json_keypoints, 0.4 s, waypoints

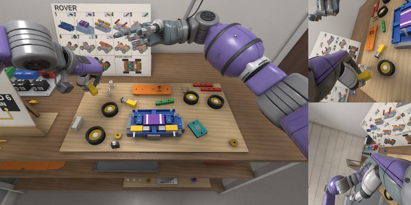R 542 64 1093, -72 67 20, 59 73 -35, 52, tips 15 1 124, 15 92 125, 7 44 75, -10 41 66. L 529 213 923, 16 33 -93, -77 63 9, 6, tips 15 -31 124, 16 -59 125, 6 -45 63, -10 -42 56. Base. Head 0 50. Camera 179 0 1255, 64 0 -77, 0 -100 0
{"right": {"points": [627.7, -16.7, 1068.7, 520.8, 37.4, 1105.3, 562.9, 89.9, 1080.3], "thumb": [14.9, 1.2, 124.2], "index": [14.6, 92.4, 125.1], "middle": [6.6, 43.5, 74.6], "ring": [-9.9, 40.5, 65.9]}, "left": {"points": [509.1, 173.1, 1034.9, 518.8, 221.0, 924.6, 538.7, 204.9, 922.3], "thumb": [15.3, -31.3, 124.2], "index": [16.0, -58.9, 125.3], "middle": [6.4, -45.0, 62.5], "ring": [-9.9, -42.5, 56.0]}, "base": [0.0, 0.0, 0.000], "head": [0.001, 0.874]}

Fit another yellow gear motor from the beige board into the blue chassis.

{"right": {"points": [627.6, -16.7, 1068.8, 520.9, 37.6, 1105.3, 562.7, 89.7, 1080.5], "thumb": [14.9, 1.3, 124.2], "index": [14.7, 91.8, 125.0], "middle": [6.6, 43.9, 74.1], "ring": [-9.9, 40.6, 65.4]}, "left": {"points": [470.7, 152.9, 1062.5, 517.9, 207.1, 965.9, 527.7, 189.9, 963.1], "thumb": [18.3, -58.9, 113.2], "index": [20.9, -33.8, 113.5], "middle": [6.3, -44.5, 63.1], "ring": [-9.9, -42.5, 55.9]}, "base": [0.0, -0.1, 0.000]}
